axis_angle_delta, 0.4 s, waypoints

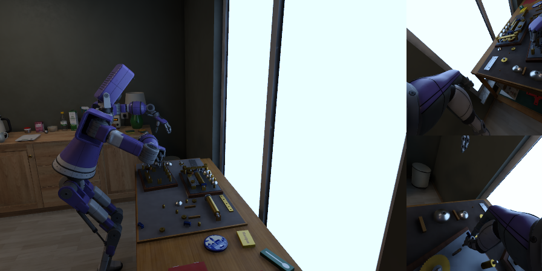R 414 72 95, 4 2 -100, 84 53 4, 2, tips 15 35 124, 16 58 125, 7 45 66, -10 42 59. L 473 432 208, 1 0 -100, -87 50 0, 96, tips 15 12 123, 21 -106 124, 4 -106 125, -13 -107 122. Base. Camera 294 -1657 748, 24 93 -27, 97 -25 0

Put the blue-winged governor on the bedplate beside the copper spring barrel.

right position: 0.0 -0.1 -2.2; rotation: 0.25 -0.97 -0.06 0.1; gripper: 0.0; thumb: 0.1 0.4 -0.1; index: 0.1 -0.5 -0.1; middle: 0.0 0.0 0.0; ring: 0.0 0.0 0.0
left position: 0.0 0.0 0.0
base: 0.0 0.0 0.0
